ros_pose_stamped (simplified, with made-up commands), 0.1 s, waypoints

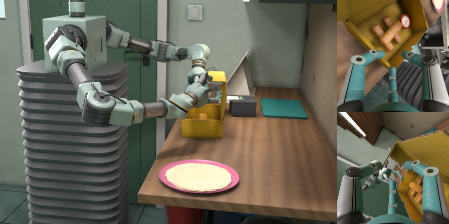R 573 -97 197, 39 91 10, 3 9 -100, 57, tips 0 -36 146, 32 19 147, -32 18 146. L 506 96 99, 0 -65 -76, 0 -76 65, 44, tips 0 31 147, 26 -15 146, -25 -15 146. Base. Camera 639 -1704 558, -13 95 -28, 99 14 2
right_pose: {position: {x: 0.5727, y: -0.0971, z: 0.1965}, orientation: {x: -0.658, y: 0.137, z: -0.148, w: 0.725}}
right_gripper: {position: 0.0571}
right_thumb: {thumb_x: 0.0000, thumb_y: -0.0360, thumb_z: 0.1462}
right_index: {index_x: 0.0321, index_y: 0.0186, index_z: 0.1466}
right_middle: {middle_x: -0.0317, middle_y: 0.0181, middle_z: 0.1463}
left_pose: {position: {x: 0.5059, y: 0.0957, z: 0.0989}, orientation: {x: 0.939, y: -0.002, z: 0.000, w: 0.344}}
left_gripper: {position: 0.0437}
left_thumb: {thumb_x: 0.0000, thumb_y: 0.0306, thumb_z: 0.1466}
left_index: {index_x: 0.0259, index_y: -0.0149, index_z: 0.1463}
left_middle: {middle_x: -0.0250, middle_y: -0.0148, middle_z: 0.1460}
base: {forward: 0.0000, left: 0.0000, turn_left: 0.000}

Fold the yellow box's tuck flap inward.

right_pose: {position: {x: 0.5586, y: -0.1395, z: 0.2165}, orientation: {x: -0.663, y: 0.137, z: -0.139, w: 0.723}}
right_gripper: {position: 0.0528}
right_thumb: {thumb_x: 0.0000, thumb_y: -0.0360, thumb_z: 0.1472}
right_index: {index_x: 0.0271, index_y: 0.0156, index_z: 0.1466}
right_middle: {middle_x: -0.0267, middle_y: 0.0161, middle_z: 0.1463}
left_pose: {position: {x: 0.5056, y: 0.0977, z: 0.0949}, orientation: {x: 0.940, y: 0.001, z: 0.000, w: 0.342}}
left_gripper: {position: 0.0484}
left_thumb: {thumb_x: 0.0000, thumb_y: 0.0256, thumb_z: 0.1466}
left_index: {index_x: 0.0229, index_y: -0.0169, index_z: 0.1473}
left_middle: {middle_x: -0.0250, middle_y: -0.0168, middle_z: 0.1480}
base: {forward: 0.0000, left: -0.0001, turn_left: -0.001}
